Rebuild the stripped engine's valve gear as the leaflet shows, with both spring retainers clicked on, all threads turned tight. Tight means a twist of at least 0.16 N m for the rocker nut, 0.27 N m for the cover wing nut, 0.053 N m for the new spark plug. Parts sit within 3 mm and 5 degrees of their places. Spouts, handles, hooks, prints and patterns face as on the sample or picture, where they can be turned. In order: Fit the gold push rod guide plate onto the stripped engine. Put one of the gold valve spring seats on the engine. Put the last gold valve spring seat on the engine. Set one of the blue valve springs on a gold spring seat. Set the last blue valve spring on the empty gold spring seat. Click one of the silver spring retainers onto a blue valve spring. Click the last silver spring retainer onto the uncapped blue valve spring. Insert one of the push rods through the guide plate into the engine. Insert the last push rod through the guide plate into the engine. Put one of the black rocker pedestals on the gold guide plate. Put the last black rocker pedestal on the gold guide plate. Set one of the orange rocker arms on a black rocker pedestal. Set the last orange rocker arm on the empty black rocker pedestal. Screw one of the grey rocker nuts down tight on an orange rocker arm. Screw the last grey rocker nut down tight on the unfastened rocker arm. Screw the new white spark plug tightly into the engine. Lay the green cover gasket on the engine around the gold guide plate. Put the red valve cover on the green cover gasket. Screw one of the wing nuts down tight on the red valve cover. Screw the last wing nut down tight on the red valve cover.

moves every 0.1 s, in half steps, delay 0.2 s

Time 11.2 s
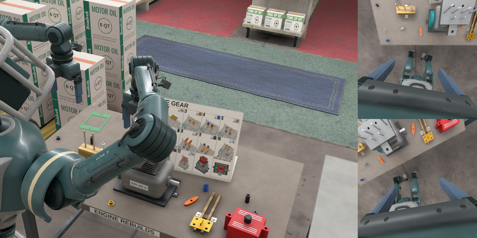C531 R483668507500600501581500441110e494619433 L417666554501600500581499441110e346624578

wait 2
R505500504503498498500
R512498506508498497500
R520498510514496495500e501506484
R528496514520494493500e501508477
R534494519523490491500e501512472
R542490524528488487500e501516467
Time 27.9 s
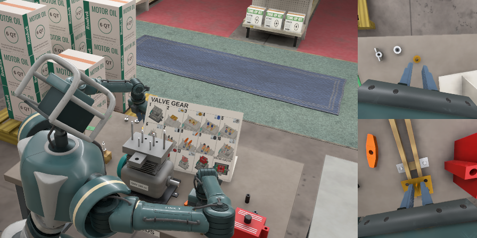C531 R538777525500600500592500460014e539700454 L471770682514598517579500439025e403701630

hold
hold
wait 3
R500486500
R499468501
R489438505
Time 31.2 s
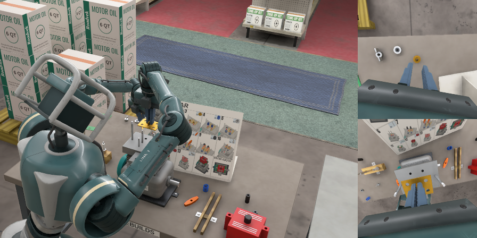C531 R485708582500600500592500460003e508665511 L471771682514598517579500439025e403701630

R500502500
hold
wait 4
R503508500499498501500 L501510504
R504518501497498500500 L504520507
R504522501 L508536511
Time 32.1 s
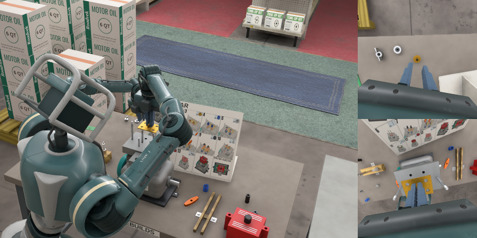C531 R485710582500600500592500460003e508666512 L471771682514598517579499439025e403701630

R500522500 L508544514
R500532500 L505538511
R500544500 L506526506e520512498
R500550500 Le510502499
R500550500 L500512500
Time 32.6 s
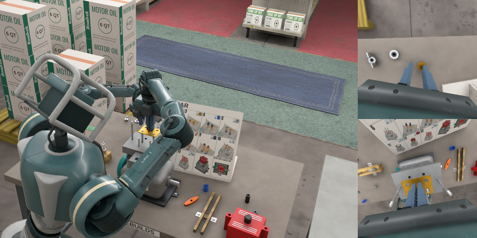C531 R485717583500600499592499461003e510670513 L472779685514598517579499439025e409706629

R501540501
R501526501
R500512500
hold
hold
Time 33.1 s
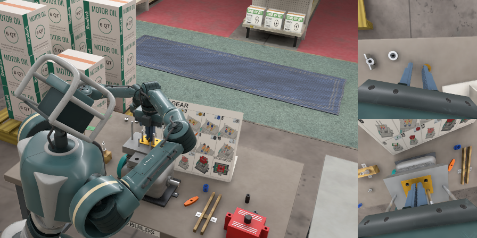C531 R485727582500600499592500461003e512674513 L473779685515597517579499439025e409706629

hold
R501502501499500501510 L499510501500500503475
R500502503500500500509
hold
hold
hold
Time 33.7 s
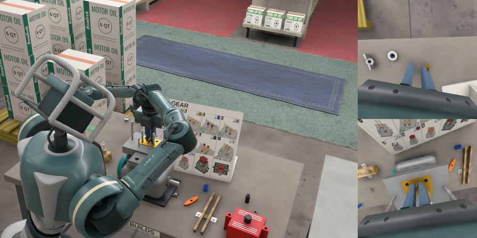C531 R485728582500600500592500461012e512674513 L473779684515598517579499438011e410706629

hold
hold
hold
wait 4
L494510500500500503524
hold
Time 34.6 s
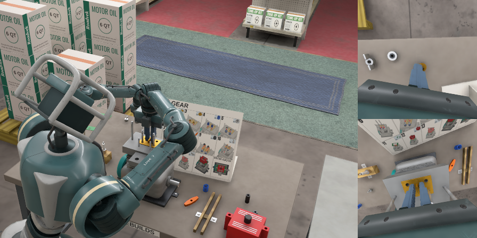C531 R485728582500600500592500461012e512674513 L473779685515597517579499439000e410706629

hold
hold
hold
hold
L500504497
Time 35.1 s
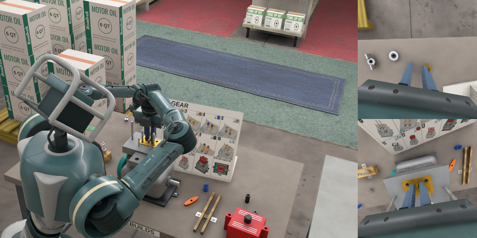C531 R485728582500600500592500461012e512674513 L472779685514598517579499439024e409706629

L499492496
L496476493
L492456491
L492452491
L494462494
L499476496
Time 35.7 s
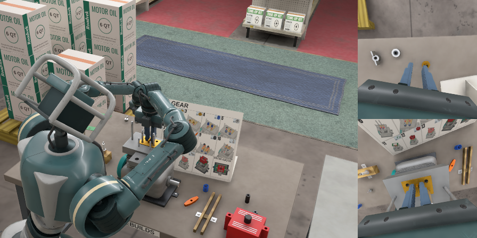C531 R485728583500600500592500461012e512674513 L471772683513598517579500439024e405702629

L499486499
hold
hold
hold
hold
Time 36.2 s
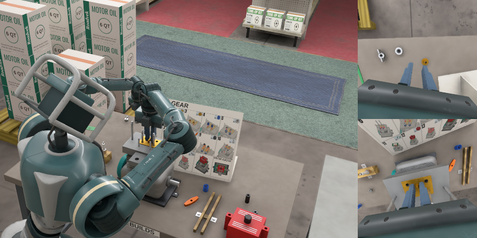C531 R485728583500600500592500461012e512674513 L471768683513598517579500438024e404700630

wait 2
R500486500 L507498493
R500468500 L514498486
R500444500501506499500 L522502482500500497500e510490499
R499426499501512496500 L522508482e510496499
R496420493503516494500 L519512485
R495428483504516496500e485452478 L513512490
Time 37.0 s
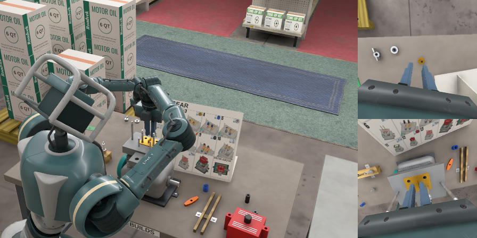C531 R485717582502600500590499457012e510669512 L475769679514598517579499439024e406699629

R498450469504514496500e502460468 L506508497
R501476455504512496512 L503504500
R510504441504514496500
R518526427504516496500
R527544418504518496500
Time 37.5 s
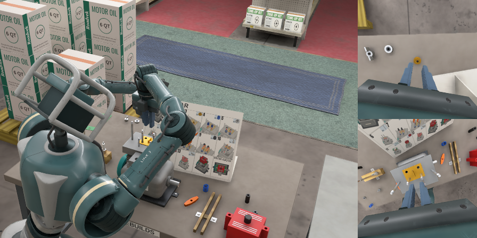C531 R485707573506600504584497446023e512660503 L477771678514598517579499439024e407700629

R533556416507520496500e548504420
R538564419507520496500e545508420
R540566420504518496500e543514423
R541570424504516496500e538522427
R544572427506516497500e534528426
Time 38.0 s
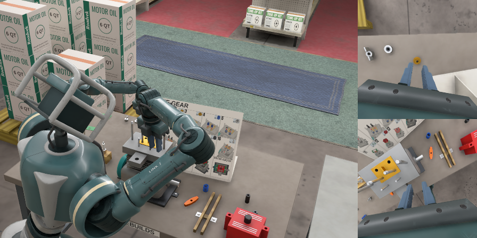C531 R494721552511599508573497432024e525662482 L476771678515597517579499438024e407700629

R545572432506516497500
R544574436506514497500
R542578446503512497500
R538576458503510497500
R526560475503508497500
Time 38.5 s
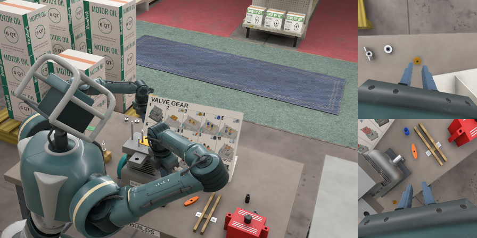C531 R506741535515598512563499422024e533671464 L476771678515598517579499439024e407700629

R514540489
R507520499500502500500
hold
hold
hold
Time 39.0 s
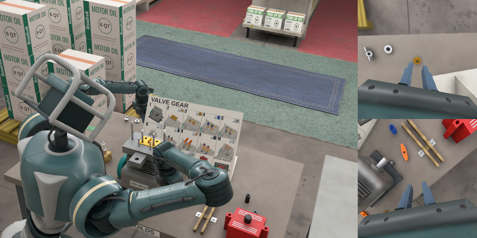C531 R510751531517598512560500420024e535677461 L476771678514598517579499439024e407700629

hold
hold
R499498499
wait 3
L501508501
L503520503
L504534504
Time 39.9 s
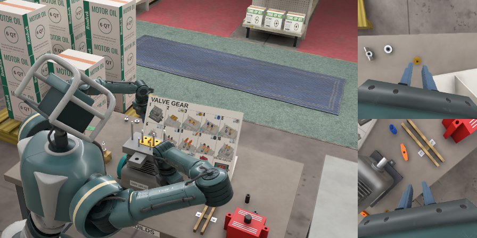C531 R509750531517598512560500420024e535677461 L477771678514597517579499439024e407701629

L506542506501498501500
L506538506
L503526506
hold
L500504500
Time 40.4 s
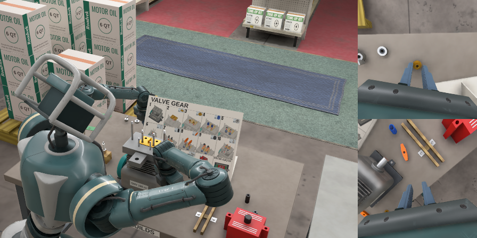C531 R509750531517598512560500420024e535677461 L478780680513598517579500439024e411706628

hold
L500500500500500500476
hold
hold
hold
hold
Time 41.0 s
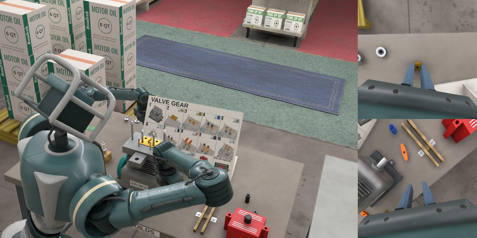C531 R509750531517598512560500420024e535677461 L478780680514598517579500439013e411706628

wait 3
L500484500
L500464500
L496434499
L490410496e473452504
L483394494e467446504
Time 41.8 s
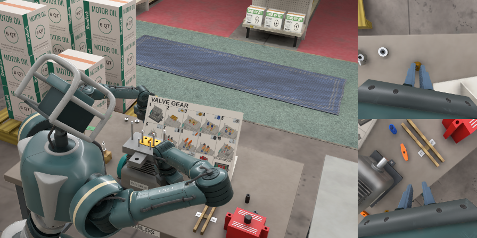C531 R509750531517598512560500420024e535677461 L478776680514598517579500439012e409703629

L480388491e463446499
L476390487e466450499
L475390485e466454497
L474390478e465458495
L472392474e466460494
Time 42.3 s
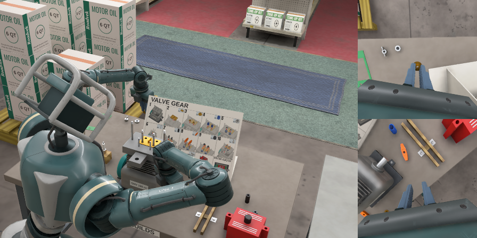C531 R509750531517598512560500420024e535677461 L473747677514597518579500439012e400689629

L474394467e469458491
L475396460
L477400447
L480406439
L484414429
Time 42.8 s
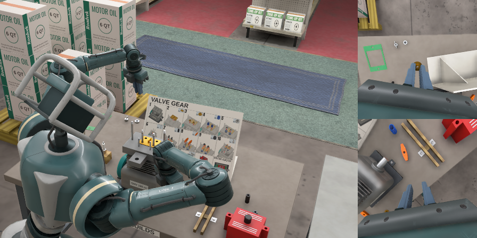C531 R509750531517598512560500420024e535677461 L466719669514597518579500439012e391679626

L489422419
L495432408e486468486
L502442401e492468486
L508456395e500470486
L512468391497500500500e507474487
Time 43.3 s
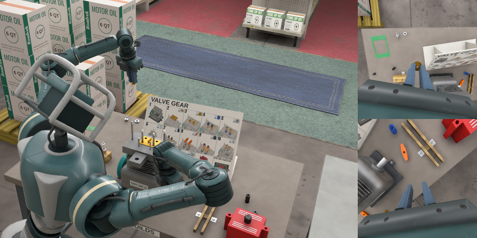C531 R509750531517598512560500420024e535676461 L462698648514597518579500439012e386671623

L519478387e513474488
L523486386e521472488
L528498387e530470485
L529506389e534470484
L533514390e543472481
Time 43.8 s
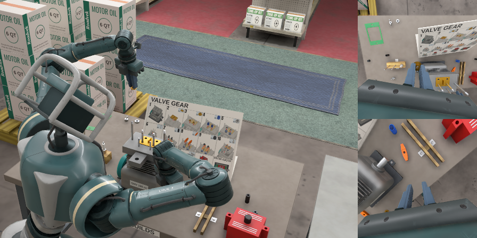C531 R509750531517598512560500420024e535676461 L466692619514598517579500439012e390664620

L535520392e549472478
L537528395e556474477
L539534396e561474474
L540542400e564478472
L539548407
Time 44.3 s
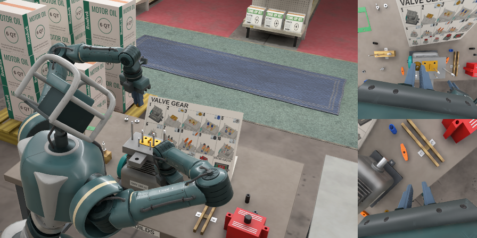C531 R509750531517598512560500420024e535676461 L475697590513598517579500439012e404656614

L535554421
L532554438
L522548462
L513536482
L506522494
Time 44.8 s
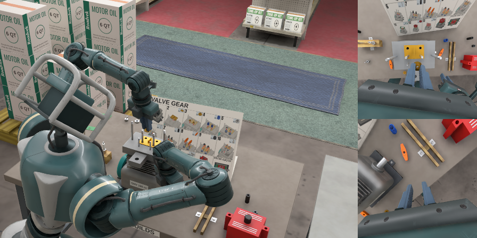C531 R509750531517598512560500420024e535677461 L484710570513598517579500439012e419655607

L503512500
hold
hold
hold
hold
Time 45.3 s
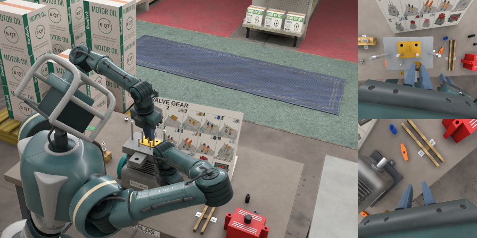C531 R509750531517598512560500420024e535677461 L486714568513598516579499439012e421656608

hold
L501510501
L503520503501502499500
L503526503
L501524501e501502501
L500538500e506506503
L500548500e510512504
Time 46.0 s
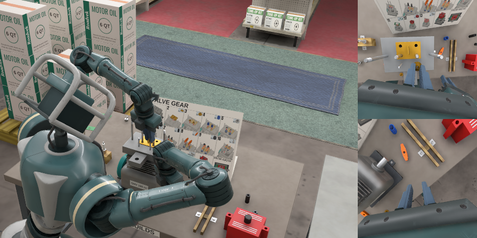C531 R509750531517598512560500420024e535677461 L486719569514598517579499438012e422657608

L500542503e511514506
L501528501e507508504
L501512501
hold
hold
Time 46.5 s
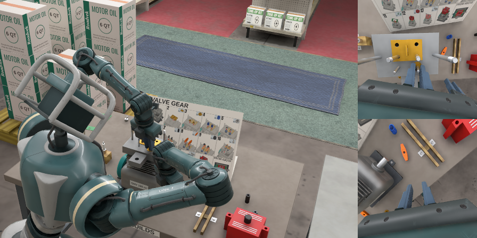C531 R509750531517598512560500420024e535676461 L486727569514598517579499438012e424659609

L499504501499500501510
L499504501499500501509
hold
hold
hold
hold
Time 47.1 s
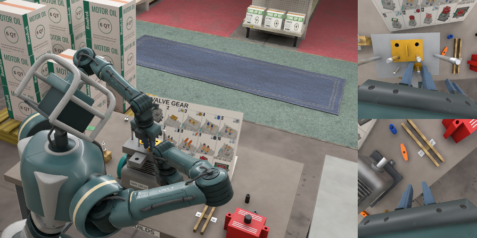C531 R509750531517598512560500420024e535676461 L486728569514598516579499438021e423659609

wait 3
R499490499 L501486501
R496476496 L501468501
R489458491e489474488 L500448500
R480448485e485470487 L499436504
R473456481e488474484 L497434520499500501500
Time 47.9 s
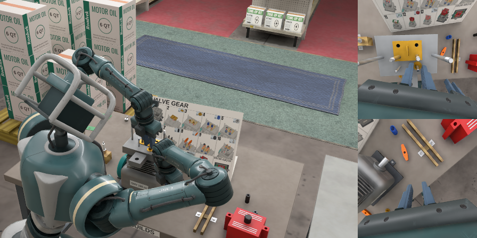C531 R508746530517598512560500420024e534674460 L486722569514598516579499438021e422658609

R472474480 L495444538497500503500
R473492481 L486456561496500504500
R479504484 L477470577494500506513
R489506491 L464486587493498504500e438524537
L453504590494500506500e430528537
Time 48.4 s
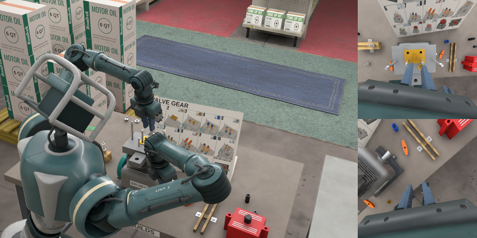C531 R502740526517598512560500420024e532670457 L483708581511598513579499438022e413658613

L439522584494500506500
L431536578494500506500
L425550566494500506500
L423558555494500506500
L423568541494500506500
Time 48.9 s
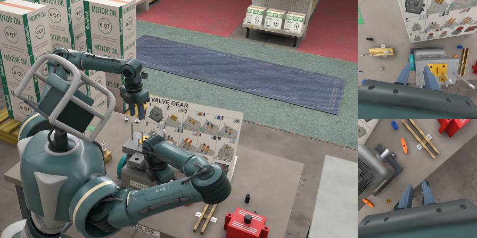C531 R501740525517598512560500420024e532670457 L467714602507599507579499438034e393669623

L427576531494500506500e428554511
L436582520494500506500e438546504
L449582513494500506500e453546503
L469564505
L486544503499498504500
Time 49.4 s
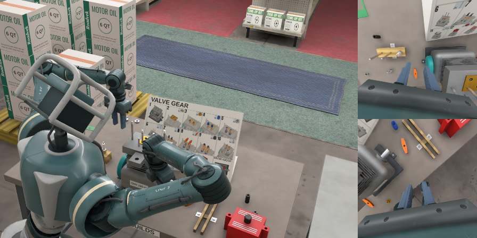C531 R501740525517598512560500420024e532670457 L450734610503600502579499438034e375684626

L496520501
L500506500
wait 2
L500500500 B498500504
B494499514
B489497528
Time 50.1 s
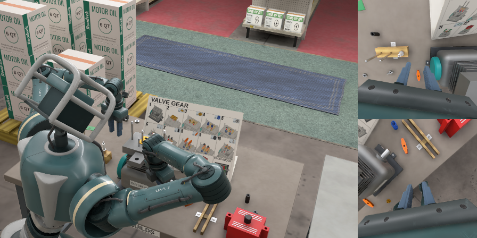C531 R501740525517598512560500420024e532670457 L448740610501600501579500439034e373686626

B484495543
B479493556
B475492566
B473491572
B472491574
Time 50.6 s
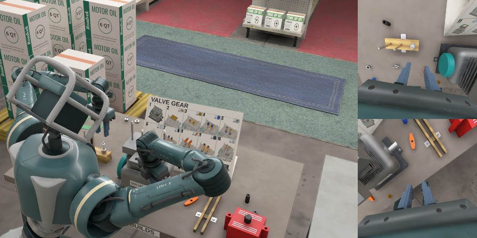C531 R492740530515598515571500429024e532670469 L427740607501600501587500451034e348686609

R500500500 B473491574
B474492570
B477493563
B481494552
B486495539
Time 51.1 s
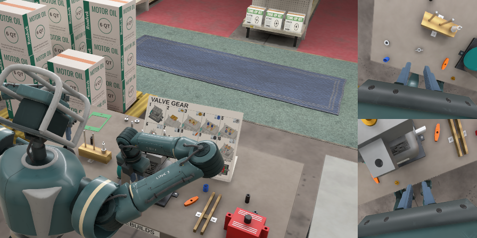C531 R474740536511598518587500450024e528670487 L391740593501600501597500475034e314686575

B491497524
hold
hold
hold
hold
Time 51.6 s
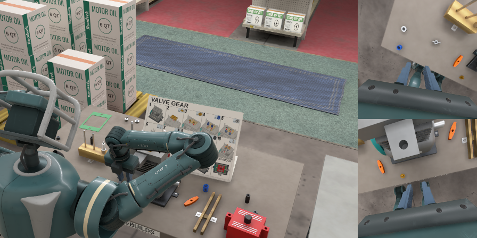C531 R467740537509598519591500459024e527670492 L379740585501600502599500485034e306686563

hold
R491512505 L493512504
R482526509 L484528508
R464548520 L464552514
R451566527 L448570516
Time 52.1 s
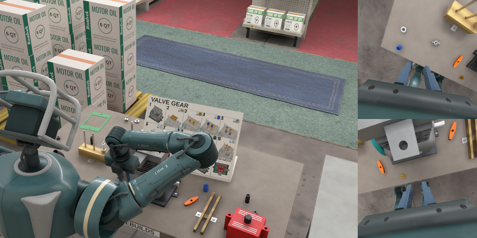C531 R466742537509598519591500459024e525671495 L378742586500600501599500485034e305688563

R442580532500498500500 L435580513
R441582534e443534588 L430580510500498500500
R450578532e447534572 L435572505
R464570528 L444564500
R482554519502500501500 L465548499500500500500
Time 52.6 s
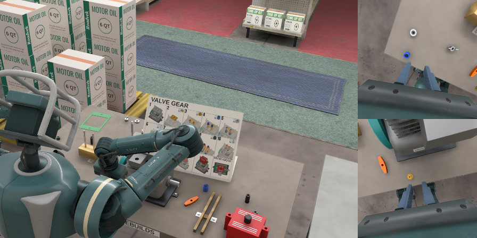C531 R453760545509598519592499460024e512678517 L363760589501600501599500486034e295699553

R493536512 L481534499
R500520506 L494520500
R501510502 L498512501
R500504500
hold
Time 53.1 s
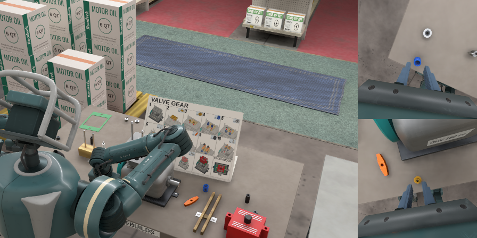C531 R449771549509598520592500460024e509684522 L356770589501600501599499486034e293702550

hold
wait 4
R502500501 L501500502
hold
hold
hold
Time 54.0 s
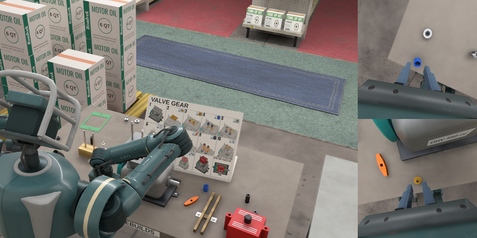C531 R449771549509598520592500460024e509684522 L357771589501600501599500486034e293702550

R500510500
R501520502500498500500
R503534505
R504542507
R503538505
R503526503
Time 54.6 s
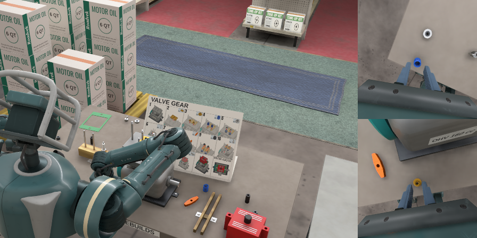C531 R450778550508598520592500461024e509688523 L357771589501600501599500486034e293702550

R501512502
hold
hold
R500500500499500498476
hold
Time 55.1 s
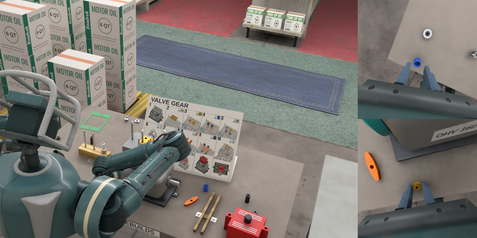C531 R450781551508598520592500461024e509691524 L356771589501600501599500486034e293702550

R501500502500500500500
hold
hold
hold
R499486498
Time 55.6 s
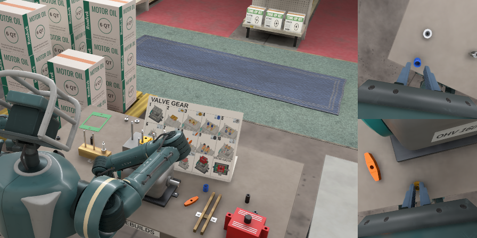C531 R450781551509598520592500461012e508691524 L357771589501600501599500486034e293702550

R499470498
R494444491
R488422485
R487406481
R492400484e502434470
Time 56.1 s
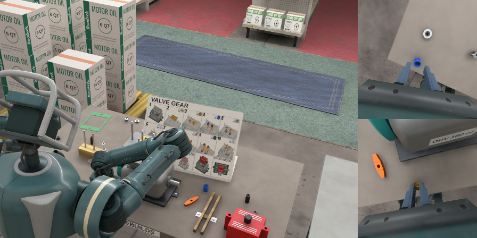C531 R449770549509598520592500461012e509684522 L357771589501600501599500486034e293702550

R500396492
R507396502
R519398516
R529402525
R538408533
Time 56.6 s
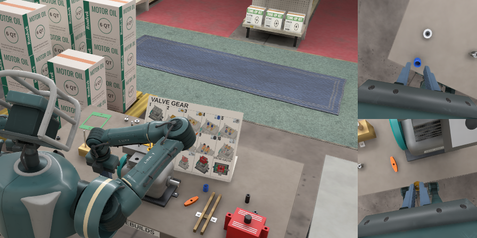C531 R449743548508598520592500461012e512670512 L356771589501600501599500486034e293702550

R544414540
R548420547e511482472
R554424554e506484478
R559434559
R560444561
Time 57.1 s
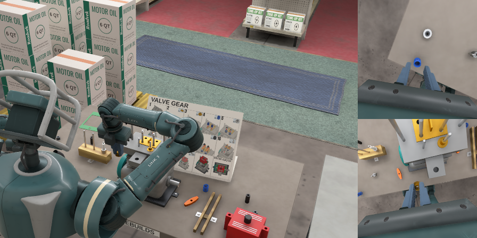C531 R461721559508598519592500461012e517665503 L356771589501600501599500486034e293702550

R555462558
R546482548
R532500535
R520512522
R509514510
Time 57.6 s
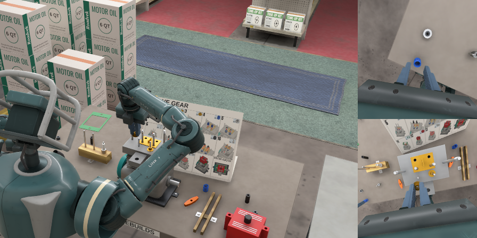C531 R474712572508598519592500461012e517667504 L357771589501600501599500486034e293702550

R503508505
R501504502
hold
hold
hold
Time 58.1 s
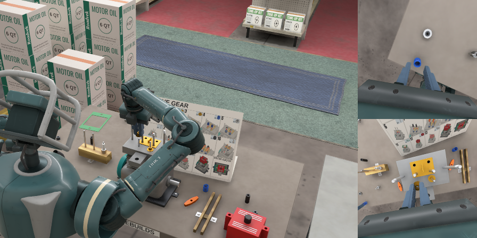C531 R475714574508598520592500461012e517668505 L356771589501600501599500486034e293702550

hold
R498510501 L501512498
R498520501499502498500 L501524498
R500526500 L499534498498500501500
R500526500 L498538501
R500536500e503506503 L499534498
R500544500 L500526500
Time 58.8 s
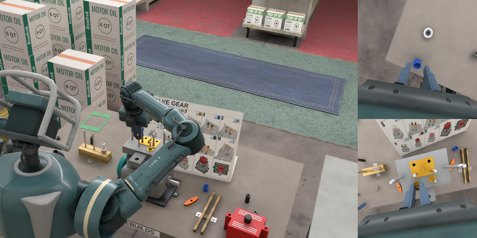C531 R475718574509598519592499460012e518669506 L357776589500600500599500486034e294702551

R499540498 L500514500
R499528498
R500514500
hold
hold
